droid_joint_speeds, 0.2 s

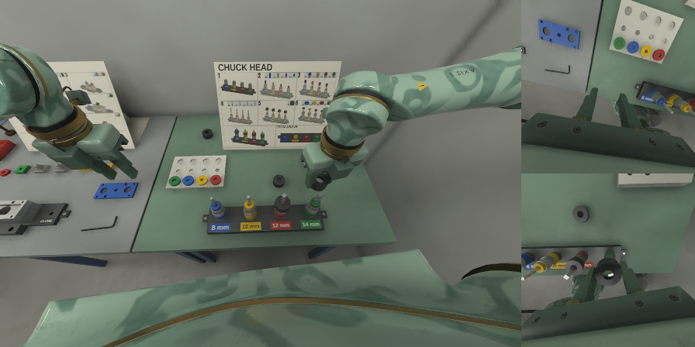R joints 106 49 -105 137 -119 97 -129, 321 -177 176, 0 -1 -100, 12 -99 1, 41. L joints 86 65 -73 127 134 -123 100, 373 275 216, 0 0 -100, -6 -100 0, 37. Torso joints 378. Base. Camera 122 -8 541, 54 -7 -84, -12 -99 0

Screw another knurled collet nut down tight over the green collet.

[0.00, -0.01, -0.01, 0.01, -0.02, 0.00, -0.02, 0.72, 0.00, 0.00, 0.00, 0.00, 0.00, 0.00, 0.00, 0.66, 0.000, 0.000, 0.000, 0.00]
